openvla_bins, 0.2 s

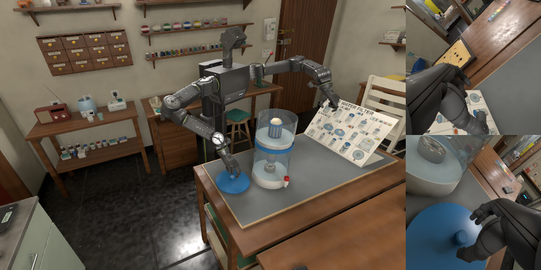R 158 199 1072, 7 85 51, 64 36 -68, 54, tips 13 7 104, 20 73 106, 5 72 105, -9 34 56, -18 32 50. L 694 -140 1124, 6 86 51, -38 -45 80, 34, tips 13 -7 93, 13 -71 93, 5 -37 62, -8 -34 56, -18 -33 50. Base. Camera 1570, -7 -85 -52

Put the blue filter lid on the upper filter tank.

129 133 131 128 128 128 136 128 128 128 128 125 128 128 127 128 128 128 128 128 128 128 128 128 128 128 128 128 109 128 128 128 128 128 128 128 128 128 128 128 128 128 128 128 128 128 128
